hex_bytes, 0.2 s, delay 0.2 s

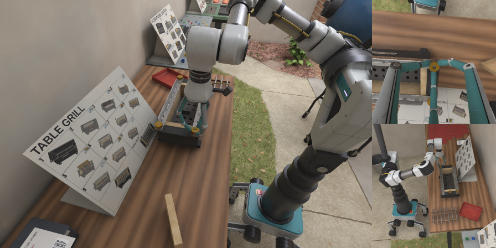R 45 467 447, 0 100 0, -62 0 -79, 20, tips 0 -16 198, 14 8 199, -15 7 199. Base. Camera 1462, 2 70 71, 100 -3 0

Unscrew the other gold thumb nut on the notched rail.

7FE8038007FC801272DE4800800800800800800800800800800800800
